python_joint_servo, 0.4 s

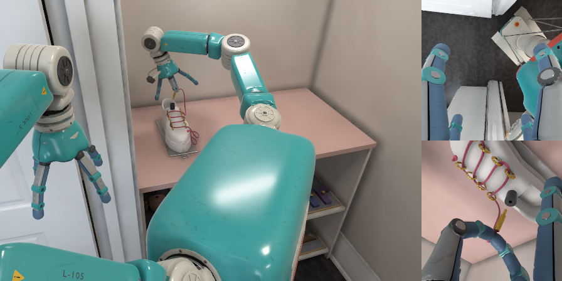R joints 103 81 -95 76 -78 111 -110, 449 -520 188, -32 -21 -92, 54 -84 0, 0, tips 0 -5 113, 84 0 118, 0 6 113, -78 0 121. L joints 149 73 -95 116 -36 96 -19, 283 191 353, -1 0 -100, 0 -100 0, 126, tips 0 73 123, 73 0 123, 0 -73 123, -73 0 123. Torso joints 320. Base. Camera -97 507 761, 30 -77 -57, -92 -39 5
right.servo_j([1.805, 1.408, -1.660, 1.318, -1.359, 1.931, -1.923])
right.gripper.move(0.000)
right.move_thumb(0.000, -0.005, 0.113)
right.move_index(0.084, 0.000, 0.118)
right.move_middle(0.000, 0.006, 0.113)
right.move_ring(-0.078, 0.000, 0.121)
left.servo_j([2.607, 1.281, -1.650, 2.020, -0.630, 1.670, -0.335])
left.gripper.move(0.126)
left.move_thumb(0.000, 0.073, 0.123)
left.move_index(0.073, 0.000, 0.123)
left.move_middle(0.000, -0.073, 0.123)
left.move_ring(-0.073, 0.000, 0.123)
torso.move(0.320)
base.move(0.000, 0.000, 0.000)

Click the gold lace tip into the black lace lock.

right.servo_j([1.788, 1.363, -1.666, 1.319, -1.388, 1.923, -1.970])
right.move_thumb(0.000, 0.002, 0.107)
right.move_index(0.085, 0.000, 0.118)
right.move_middle(0.000, -0.004, 0.106)
right.move_ring(-0.077, 0.000, 0.122)
